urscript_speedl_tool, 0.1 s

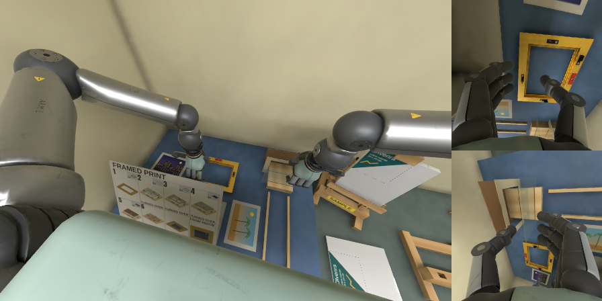R 264 499 284, 8 94 33, -23 34 -91, 36, tips 0 -28 145, 23 26 146, 0 26 146, -23 26 146. L -118 598 337, -1 100 0, 24 0 97, 46, tips 0 33 145, 23 -30 146, 0 -30 146, -23 -30 146. Base. Head 15 52. Camera 706, 0 79 61, 100 0 0

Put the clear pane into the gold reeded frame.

speedl(in_tool([0.000, 0.000, 0.000, 0.00, 0.02, -0.02]), a=5) # right
rq_move(182) # right
set_thumb([0.000, 0.000, 0.000]) # right
set_index([0.000, 0.000, 0.000]) # right
set_middle([0.000, 0.000, 0.000]) # right
set_ring([0.000, 0.000, 0.000]) # right
speedl(in_tool([0.005, -0.008, 0.012, 0.00, 0.00, 0.00]), a=5) # left
rq_move(163) # left
set_thumb([0.000, 0.000, 0.000]) # left
set_index([0.000, 0.000, 0.000]) # left
set_middle([0.000, 0.000, 0.000]) # left
set_ring([0.000, 0.000, 0.000]) # left
set_base([0.000, 0.000, 0.00])
set_head([0.00, 0.00])
